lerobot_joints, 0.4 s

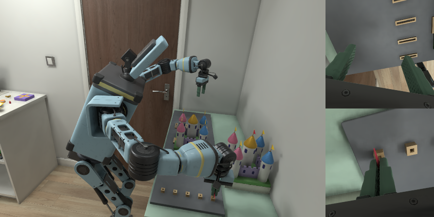R joints 115 65 -96 88 95 -82 -58, 521 -431 918, 1 9 -100, -98 17 1, 3. L joints 138 39 -100 75 -74 99 0, 577 286 1115, 0 0 -100, -58 -82 0, 74. Torso joints 427. Base. Camera 258 -1063 1570, 4 92 -40, 100 -2 5
{"right_j1.pos": 114.6, "right_j2.pos": 64.8, "right_j3.pos": -96.2, "right_j4.pos": 87.6, "right_j5.pos": 94.8, "right_j6.pos": -81.7, "right_j7.pos": -57.6, "right_grip.pos": 3, "left_j1.pos": 137.8, "left_j2.pos": 39.0, "left_j3.pos": -100.1, "left_j4.pos": 74.9, "left_j5.pos": -73.7, "left_j6.pos": 99.1, "left_j7.pos": 0.4, "left_grip.pos": 67, "t1.pos": 426.5, "forward.pos": 0.0, "left.pos": 0.0, "turn_left.pos": 0.0}

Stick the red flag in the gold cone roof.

{"right_j1.pos": 115.9, "right_j2.pos": 65.0, "right_j3.pos": -95.2, "right_j4.pos": 87.9, "right_j5.pos": 95.2, "right_j6.pos": -83.8, "right_j7.pos": -57.4, "right_grip.pos": 0, "left_j1.pos": 137.8, "left_j2.pos": 39.1, "left_j3.pos": -100.1, "left_j4.pos": 74.9, "left_j5.pos": -73.7, "left_j6.pos": 99.1, "left_j7.pos": 0.4, "left_grip.pos": 67, "t1.pos": 426.5, "forward.pos": 0.0, "left.pos": 0.0, "turn_left.pos": 0.0}
